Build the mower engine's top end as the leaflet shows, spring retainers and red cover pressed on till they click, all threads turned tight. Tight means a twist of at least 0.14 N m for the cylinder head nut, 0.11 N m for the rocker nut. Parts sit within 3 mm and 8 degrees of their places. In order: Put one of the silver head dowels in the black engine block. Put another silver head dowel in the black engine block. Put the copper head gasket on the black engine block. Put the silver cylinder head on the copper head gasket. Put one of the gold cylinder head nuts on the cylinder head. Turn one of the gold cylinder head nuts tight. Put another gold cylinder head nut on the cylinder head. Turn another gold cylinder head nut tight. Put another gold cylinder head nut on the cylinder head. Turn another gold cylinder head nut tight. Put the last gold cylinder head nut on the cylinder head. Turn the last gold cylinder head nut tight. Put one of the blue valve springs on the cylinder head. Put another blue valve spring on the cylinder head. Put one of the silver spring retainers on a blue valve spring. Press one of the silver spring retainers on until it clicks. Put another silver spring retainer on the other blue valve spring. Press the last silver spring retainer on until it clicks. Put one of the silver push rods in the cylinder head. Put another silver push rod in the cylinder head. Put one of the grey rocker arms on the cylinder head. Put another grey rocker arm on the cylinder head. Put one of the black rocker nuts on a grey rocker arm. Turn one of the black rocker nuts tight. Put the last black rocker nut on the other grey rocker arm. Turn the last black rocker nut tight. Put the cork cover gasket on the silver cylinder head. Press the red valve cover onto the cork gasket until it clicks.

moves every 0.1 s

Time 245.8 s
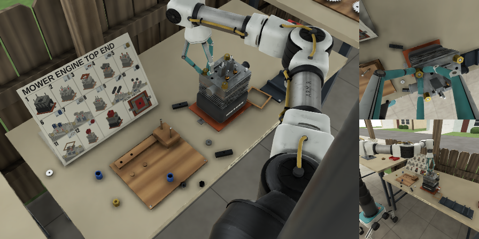C552 R521711464521598497598479493023t500483698i517508700m487512699e571637400

Rt500499500i501501500m497501500
R500497498m498500500
R499495498500500498500m498500500
R499492498499500496500
R498492498t500499501i500501500m498499501
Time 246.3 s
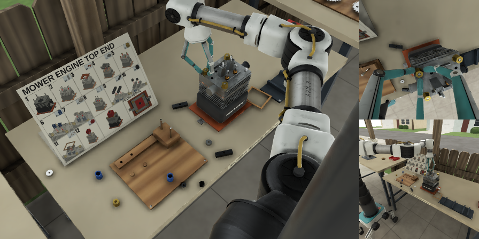C552 R521710464522598497597478493026t500482698i518509700m485512699e571637401

Rt500498501
Rm498499500
Rm499499500
hold
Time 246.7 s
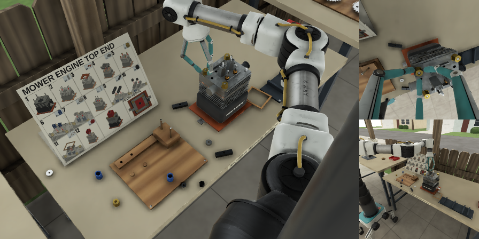C552 R520709464524597497597476493028t500480699i518510700m482511699e569637401

Rt500499500
R499496497500499500500
R495488491500497501500
R489481482499493501500t500498501i501501500m499501500
R477488465498487503500
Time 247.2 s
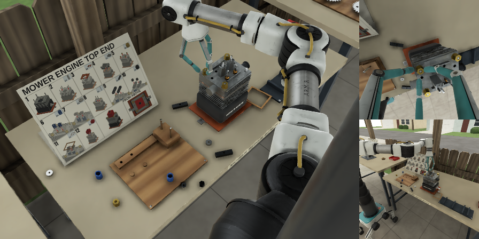C552 R519707462524597497597476496029t500479699i518510700m482511700e570636401

R466501450496480504500t500499500e509498497
R458515439495476505500m499500500
R454523435495474505500
R454526434495474505500
